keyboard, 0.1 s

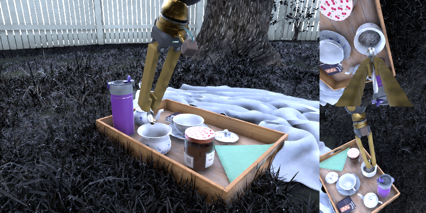R -31 196 595, -26 89 37, -83 -1 -56, 3. Camera 353, 0 33 94, 100 1 0

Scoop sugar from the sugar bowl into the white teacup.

> d2 f10 s2 i4 j3 x3
